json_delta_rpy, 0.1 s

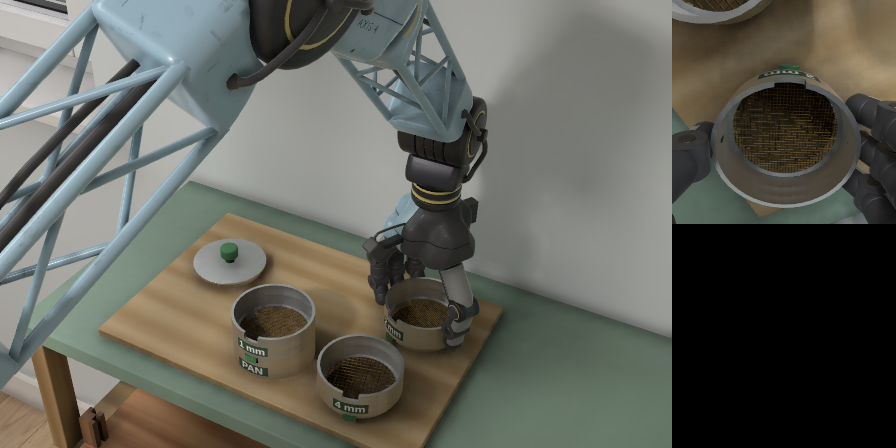R 825 21 49, 1 0 -100, 31 95 1, 98, tips 0 -61 176, 30 54 178, 0 60 178, -30 53 178. Camera 69 -453 826, 62 52 -59, 65 -76 2

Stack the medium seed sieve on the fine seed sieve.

{"arm": {"position": {"x": 0.1, "y": -0.1, "z": 2.3}, "grip": 0.55}}
